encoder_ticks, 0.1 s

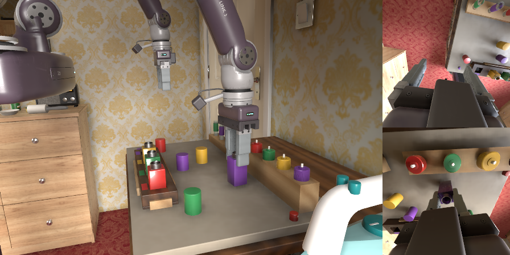R joints -10 57 15 81 0 27 2, 503 -110 85, 0 0 -100, 14 -99 0, 33. L joints 21 20 28 100 0 31 -21, 409 321 227, 1 0 -100, -1 -100 0, 94. Torso joints 810. Base. Camera 262 -658 291, 23 95 -22, 97 -25 -4
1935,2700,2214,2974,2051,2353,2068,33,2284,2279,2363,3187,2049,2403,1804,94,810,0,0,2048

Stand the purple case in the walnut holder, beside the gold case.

1911,2630,2218,3029,2051,2363,2095,0,2285,2278,2364,3188,2049,2402,1803,94,810,0,0,2048
